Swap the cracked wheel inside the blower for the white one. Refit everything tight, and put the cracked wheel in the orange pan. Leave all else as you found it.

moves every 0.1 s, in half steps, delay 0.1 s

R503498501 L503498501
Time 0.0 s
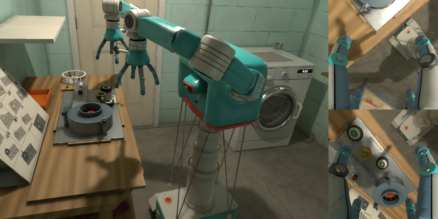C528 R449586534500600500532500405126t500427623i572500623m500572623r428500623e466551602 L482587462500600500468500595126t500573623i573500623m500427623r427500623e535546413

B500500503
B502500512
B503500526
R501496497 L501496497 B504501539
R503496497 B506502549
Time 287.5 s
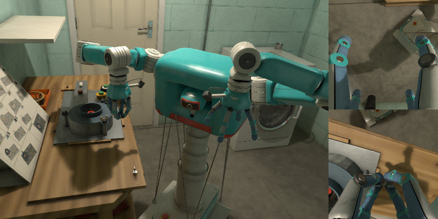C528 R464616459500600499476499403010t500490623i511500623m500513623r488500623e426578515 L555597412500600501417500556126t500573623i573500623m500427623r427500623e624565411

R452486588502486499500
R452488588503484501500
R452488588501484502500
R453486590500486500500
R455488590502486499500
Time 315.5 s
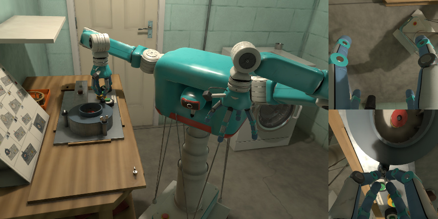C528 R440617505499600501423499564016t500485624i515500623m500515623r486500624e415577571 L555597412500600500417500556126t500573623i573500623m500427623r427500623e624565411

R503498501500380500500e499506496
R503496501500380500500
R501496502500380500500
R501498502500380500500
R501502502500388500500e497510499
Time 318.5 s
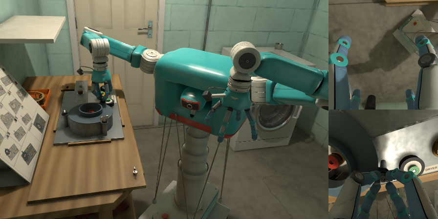C528 R440622505500600500574500567016t500485624i515500623m500515623r485500623e415576572 L555597412500600500417500556126t500573623i573500623m500427623r427500623e624565411

R503498503500620500500e503492501
R503498503500620500500r503500499
R503498501500620500500
R503498501500610500500i498500500
R503498501500572500500
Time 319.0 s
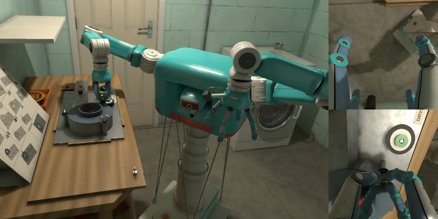C528 R440622505499600500589501454016t500485624i515500623m500515623r484500624e416575572 L555597412500600500417500556126t500573623i573500623m500427623r427500623e624565411

R501498502499528498500i497500500r505500499
Rr505500498
hold
R503498501500498500500t500496500i501500499m500503501r502500498
R503496501500484500500t500493500i506500499m500507501r498500498
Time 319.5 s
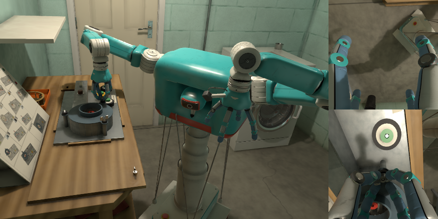C528 R440622505500600500570500428016t500485624i515500624m500515623r484500624e416575572 L555597412500600500417500556126t500573623i573500623m500427623r427500623e624565411

R502490499500470500500i507500499r497500498
R507474487501466502500i508500499m500505500r496500498e498490482
R514460472501462502500r496500500
R525468452500438500500i502500500r497500501
R533484437500410500500i500500501
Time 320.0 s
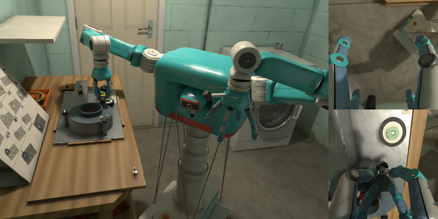C528 R442617502500600501586501449029t500479624i522500622m500521623r480500622e415573568 L555597413500600500417500556126t500573623i573500623m500427623r427500623e624565411

R535492430500396500500r499500501
R537496430500392500500
R538498429498392501500
R538498429498392501500
R537498430500392500500e520510416
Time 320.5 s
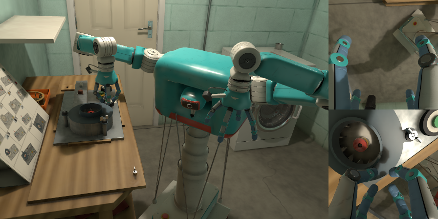C528 R450616485500600501596500529030t500479624i522500623m500522623r478500623e415578543 L555597412500600500417500556126t500573623i573500623m500427623r427500623e624565411

R537498430500392500500e525494427
R537498430498392501500e528496430
R537498430498392501500e533496431
R535500430500392500500e536490436
R535502430500392500500e539496437
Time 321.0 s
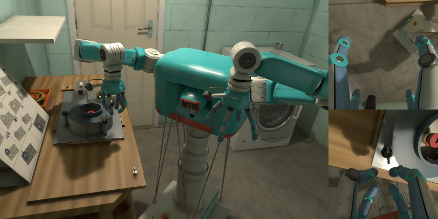C528 R460616464500600501515499599030t500479624i522500623m500522623r478500623e422578522 L555597412500600500417500556126t500573623i573500623m500427623r427500623e624565411

R537508432498392501500
R536516434497392499500
R533522433499390498500
R533526433498392501500
R534528435498392501500
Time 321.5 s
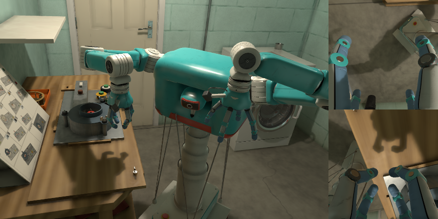C528 R469620444500600501424500565030t500479624i522500623m500522623r478500623e434581504 L555598412500600500417500556126t500573623i573500623m500427623r427500623e624565411

R533528437498392501500
R535528437498392501500
R535528437498392501500
R534528435500390500500
R533528437500392500500
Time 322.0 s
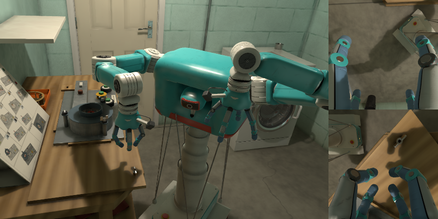C528 R478628426500600501404500471030t500479624i522500623m500522623r478500623e449586491 L555597412500600500417500556126t500573623i573500623m500427623r427500623e624565411

R529528445498402501500
R522526455498418501500
R513516475498450501500
R506504492498482501500
hold
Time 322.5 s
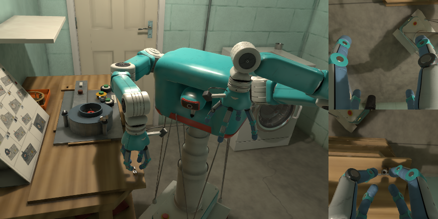C528 R484636412500600501453501412030t500479624i522500623m500522623r478500623e467589482 L555598412500600500417500556126t500573623i573500623m500427623r427500623e624565411

hold
R499514503500488500500
R499532503500480500500
R499538503500486500500
R503530501500494500500
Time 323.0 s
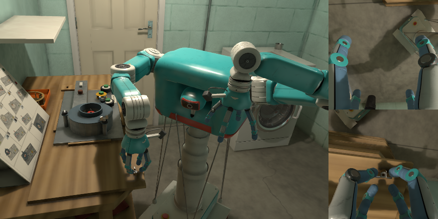C528 R484638412500600500460500409030t500479624i522500623m500522623r478500623e467591482 L555597412500600500417500556126t500573623i573500623m500427623r427500623e624565411

R503516503
hold
hold
R501498502t500499500
R501496502
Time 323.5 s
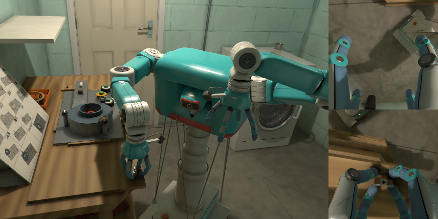C528 R484643413500600500464500407030t500479623i522500623m500522623r478500623e466593482 L555597412500600500417500556126t500573623i573500623m500427623r427500623e624565411

hold
Rm500499500
hold
hold
Rt500505500i495500500m500495500r505500500
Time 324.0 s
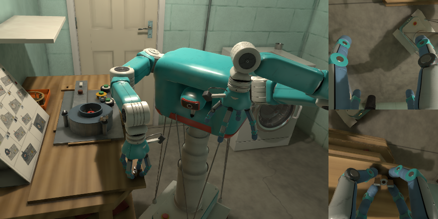C528 R484643413500600501464500407030t500478623i522500623m500522623r478500623e466593482 L555597412500600500417500556126t500573623i573500623m500427623r427500623e624565411

Rm500495500
Rt500506500i495500500m500494500
Rt500506500i494500500m500494500r505500500
Rt500505500i494500500m500494500r505500500
R501496502t500506500i494500500m500494500r505500500
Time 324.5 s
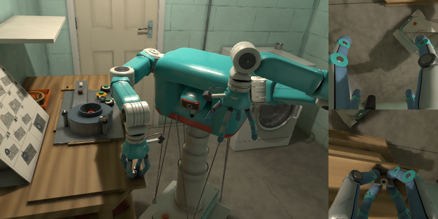C528 R484643413500600501464500407018t500484623i517500623m500516624r483500623e466593482 L555597412500600500417500556126t500573623i573500623m500427623r427500623e624565411

Rt500506500i494500500m500494500r505500500
Rt500501500i494500500m500498500r505500500
Rt500500499i499500499m500499499r505500500
Rt500505497i494500496m500492496r505500497
Rt500509496i489500494m500487494r509500495
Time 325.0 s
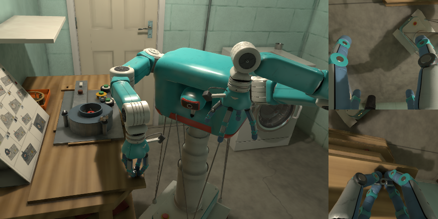C528 R484643413500600500464500407012t500488624i512500625m500513625r488500624e466593482 L555597412500600500417500556126t500573623i573500623m500427623r427500623e624565411

Rm500488494
R501490502i490500495
R501478502
R494460506
R482442516
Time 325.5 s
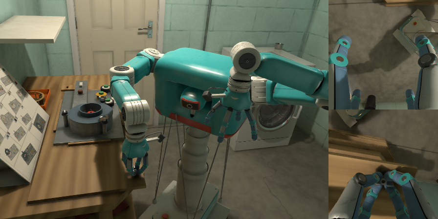C528 R484642413500600500464500407009t500489624i511500624m500512624r488500623e466592482 L555598412500600501417500556126t500573623i573500623m500427623r427500623e624565411

R462436533
R440442550
R427452561
R422454565
R422454565
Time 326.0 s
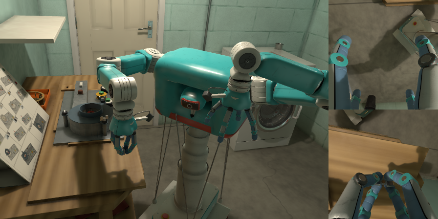C528 R472627423500600500464500407009t500489624i511500623m500512624r488500623e450585490 L555597412500600501417500556126t500573623i573500623m500427623r427500623e624565411

R424456566
R422460566
R422462565e443472571
R419468568
R417476570
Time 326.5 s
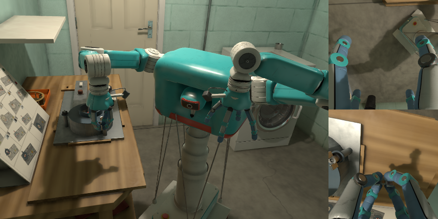C528 R453618439500600500464500407009t500489624i511500623m500512624r488500623e431579508 L555597412500600501417500556126t500573623i573500623m500427623r427500623e624565411

R417484570
R417484568
R417484568
R417484568
R417486570
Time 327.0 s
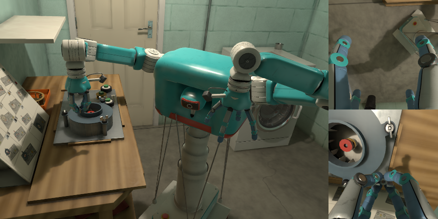C528 R428612459500600500464500407009t500489624i511500623m500512624r488500623e419578528 L555598412500600501417500556126t500573623i573500623m500427623r427500623e624565411

R417486570
R434502557
R460528534
R481536514
R495518506i491500496r509500495
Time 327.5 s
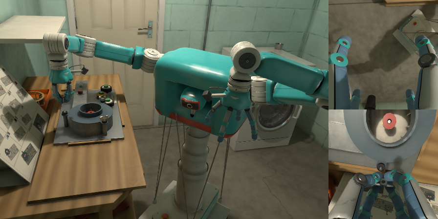C528 R410613475500600500464500407009t500489624i511500623m500512624r488500623e414579544 L555597413500600500417500556126t500573623i573500623m500427623r427500623e624565411

hold
hold
hold
R500508500
R500518500
